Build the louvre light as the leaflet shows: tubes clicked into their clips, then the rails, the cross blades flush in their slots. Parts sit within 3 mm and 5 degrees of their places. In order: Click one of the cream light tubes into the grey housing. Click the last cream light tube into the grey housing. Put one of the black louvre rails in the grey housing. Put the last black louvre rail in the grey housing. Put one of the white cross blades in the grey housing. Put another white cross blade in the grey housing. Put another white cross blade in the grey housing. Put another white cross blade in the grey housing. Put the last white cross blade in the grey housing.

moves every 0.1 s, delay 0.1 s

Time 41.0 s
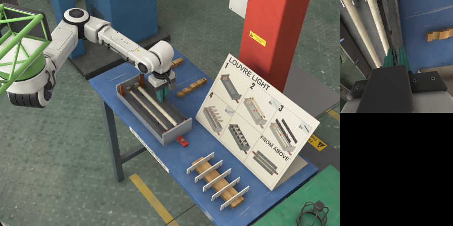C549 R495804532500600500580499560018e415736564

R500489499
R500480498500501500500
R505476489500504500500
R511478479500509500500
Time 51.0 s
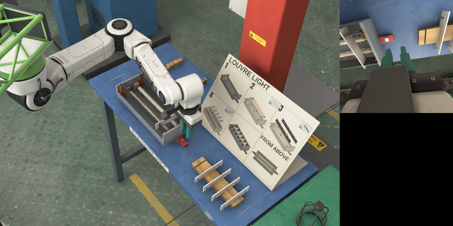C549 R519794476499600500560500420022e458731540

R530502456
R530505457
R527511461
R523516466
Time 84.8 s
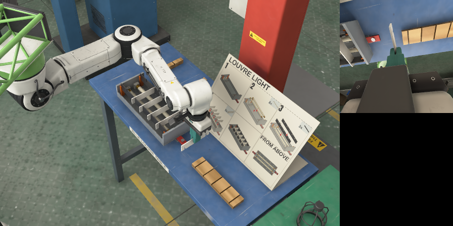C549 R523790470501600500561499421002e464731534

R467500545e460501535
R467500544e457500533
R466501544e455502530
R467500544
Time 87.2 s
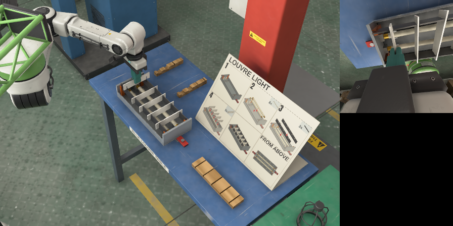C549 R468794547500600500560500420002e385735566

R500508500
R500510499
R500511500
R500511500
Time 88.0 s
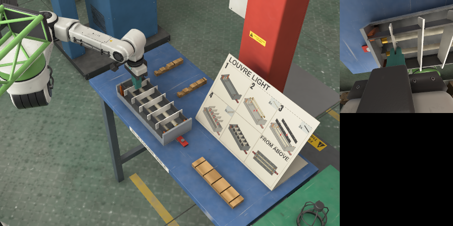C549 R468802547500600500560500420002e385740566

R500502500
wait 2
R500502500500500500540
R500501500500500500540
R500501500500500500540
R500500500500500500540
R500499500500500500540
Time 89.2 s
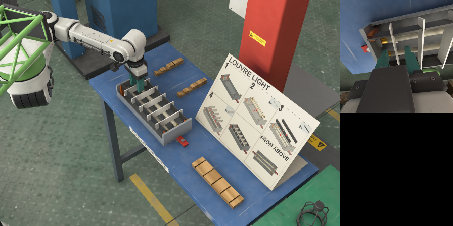C549 R468802547500600500560500420044e385740566

R500467499
R500458500
R500455500
R500456500e502476499
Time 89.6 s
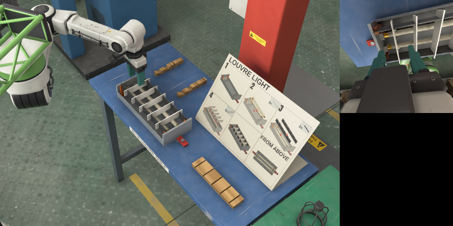C549 R468789547500600500560500420056e385731566

R500462500
R500473500
R500483500
R500492499
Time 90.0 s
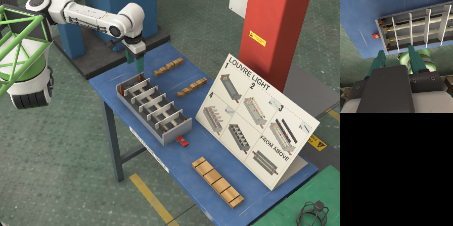C549 R468773547500600500560500420056e385723565

hold
hold
hold
hold
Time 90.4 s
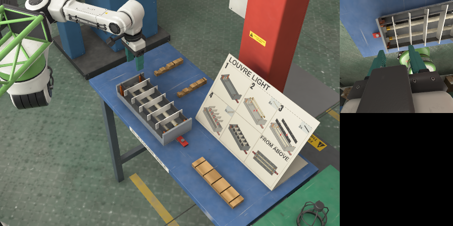C549 R468771547500600500560500420056e385721565

hold
hold
hold
hold
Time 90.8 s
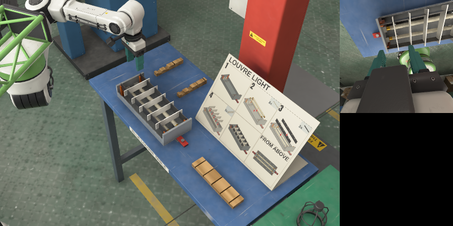C549 R468771547499600499560500420056e385721565

hold
hold
hold
hold
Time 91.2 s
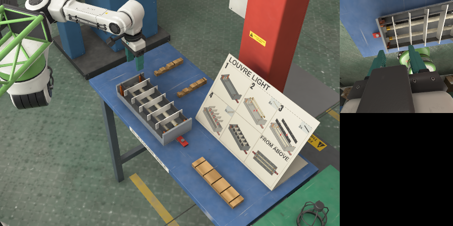C549 R468771547499600499560500420056e385721565

done
